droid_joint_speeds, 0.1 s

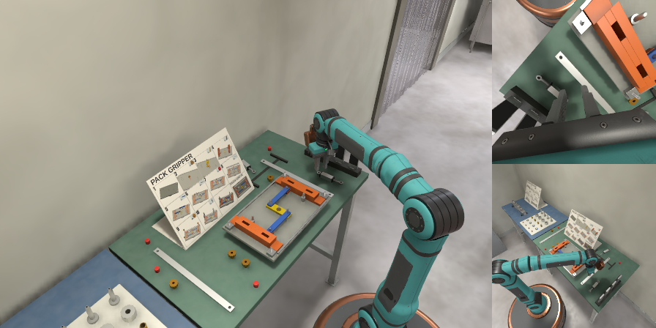R joints 30 -6 105 0 81 -1, 519 -268 126, 0 0 -100, 49 87 0, 28. Base. Camera -21 850 1130, 50 -59 -63, -77 -63 -2

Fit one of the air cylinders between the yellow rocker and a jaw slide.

[0.25, 0.18, 0.05, -0.02, -0.26, -1.39, 0.67, 0.000, 0.000, 0.00]
